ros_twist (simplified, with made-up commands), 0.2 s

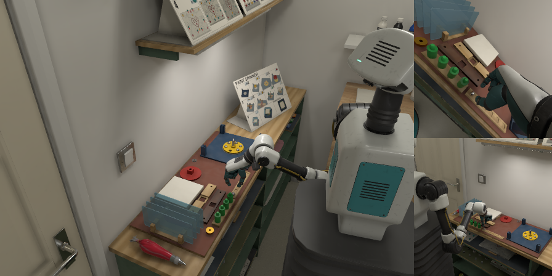R 387 -267 78, 0 0 -100, 100 8 0, 13, tips 15 27 125, 15 67 126, 6 44 74, -10 40 66, -21 39 60. Base. Camera 192 762 970, 24 -81 -54, -96 -28 -1

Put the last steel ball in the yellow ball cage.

twist: {linear: {x: 0.001, y: 0.001, z: -0.015}, angular: {x: 0.00, y: 0.00, z: 0.00}}
gripper: {position: 0.013}
thumb: {thumb_x: 0.000, thumb_y: 0.000, thumb_z: 0.000}
index: {index_x: 0.000, index_y: 0.000, index_z: 0.000}
middle: {middle_x: 0.000, middle_y: 0.000, middle_z: 0.000}
ring: {ring_x: 0.000, ring_y: 0.000, ring_z: 0.000}
little: {little_x: 0.000, little_y: 0.000, little_z: 0.000}
cmd_vel: {linear: {x: 0.000, y: 0.000}, angular: {z: 0.00}}
